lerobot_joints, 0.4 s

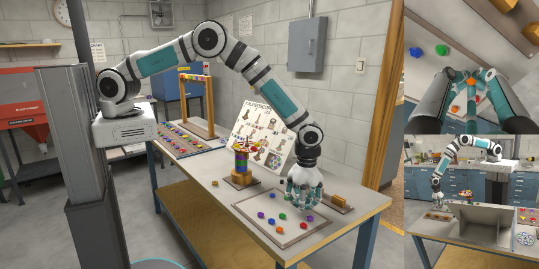R joints 30 64 77 0 40 66, 603 -306 32, 0 0 -100, -11 -99 0, 17, tips 0 -17 146, 15 -5 147, 9 13 146, -10 13 146, -16 -5 146. Torso joints 806. Base. Camera 121 -896 535, 23 92 -32, 96 -26 -6
{"j1.pos": 29.5, "j2.pos": 63.5, "j3.pos": 76.6, "j4.pos": 0.3, "j5.pos": 39.9, "j6.pos": 66.5, "grip.pos": 11, "thumb_x.pos": 0.0, "thumb_y.pos": -17.0, "thumb_z.pos": 146.0, "index_x.pos": 14.8, "index_y.pos": -5.2, "index_z.pos": 146.5, "middle_x.pos": 9.1, "middle_y.pos": 12.5, "middle_z.pos": 146.1, "ring_x.pos": -9.9, "ring_y.pos": 13.2, "ring_z.pos": 145.9, "little_x.pos": -16.3, "little_y.pos": -5.5, "little_z.pos": 146.1, "t1.pos": 806.4, "forward.pos": 0.0, "left.pos": 0.0, "turn_left.pos": 0.0}

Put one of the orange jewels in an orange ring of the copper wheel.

{"j1.pos": 26.0, "j2.pos": 50.9, "j3.pos": 89.3, "j4.pos": 0.3, "j5.pos": 39.9, "j6.pos": 62.6, "grip.pos": 1, "thumb_x.pos": 0.0, "thumb_y.pos": -9.5, "thumb_z.pos": 142.2, "index_x.pos": 2.6, "index_y.pos": -1.1, "index_z.pos": 139.3, "middle_x.pos": 2.2, "middle_y.pos": 2.6, "middle_z.pos": 140.3, "ring_x.pos": -3.1, "ring_y.pos": 4.3, "ring_z.pos": 140.1, "little_x.pos": -4.5, "little_y.pos": -1.4, "little_z.pos": 140.2, "t1.pos": 806.5, "forward.pos": 0.0, "left.pos": 0.0, "turn_left.pos": 0.0}
